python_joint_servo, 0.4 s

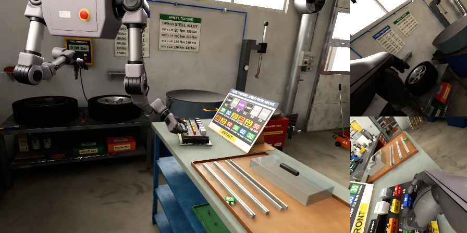R joints -14 3 69 -46 -88 -139, 196 -480 65, 26 -86 -44, -94 -12 -32, 19, tips 16 23 108, 23 69 109, 5 44 63, -12 43 56, -28 40 51. L joints -25 5 135 0 -45 -2, 408 288 310, 47 8 -88, -88 10 -46, 96, tips 15 12 123, 26 -105 124, 5 -106 125, -16 -106 122, -40 -102 103. Torso joints 714. Base. Camera -1004 -588 508, 94 14 -29, 17 -98 5
right.servo_j([-0.243, 0.059, 1.196, -0.808, -1.538, -2.425])
right.gripper.move(0.019)
right.move_thumb(0.016, 0.023, 0.108)
right.move_index(0.023, 0.069, 0.109)
right.move_middle(0.005, 0.044, 0.063)
right.move_ring(-0.012, 0.043, 0.056)
right.move_little(-0.028, 0.040, 0.051)
left.servo_j([-0.437, 0.086, 2.357, -0.004, -0.786, -0.040])
left.gripper.move(0.096)
left.move_thumb(0.015, 0.012, 0.123)
left.move_index(0.026, -0.105, 0.124)
left.move_middle(0.005, -0.106, 0.125)
left.move_ring(-0.016, -0.106, 0.122)
left.move_little(-0.040, -0.102, 0.103)
torso.move(0.714)
base.move(0.000, 0.000, 0.000)

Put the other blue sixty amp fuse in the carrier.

right.servo_j([-0.251, 0.061, 1.229, -0.805, -1.556, -2.443])
right.gripper.move(0.027)
right.move_thumb(0.014, 0.015, 0.108)
right.move_index(0.024, 0.072, 0.110)
right.move_middle(0.005, 0.043, 0.074)
right.move_ring(-0.012, 0.041, 0.065)
right.move_little(-0.027, 0.037, 0.059)
